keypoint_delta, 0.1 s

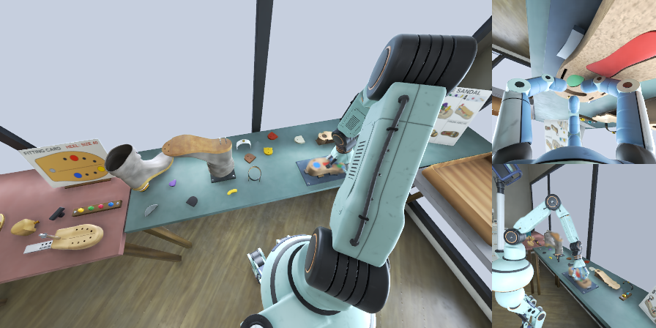R 473 680 444, 40 92 5, -12 -1 99, 24, tips 0 -21 133, 16 11 132, -17 10 132. Base. Camera 717, 0 84 55, 100 0 0

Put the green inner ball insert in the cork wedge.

R477484491502500478498500522t500494501i520509502m495503500
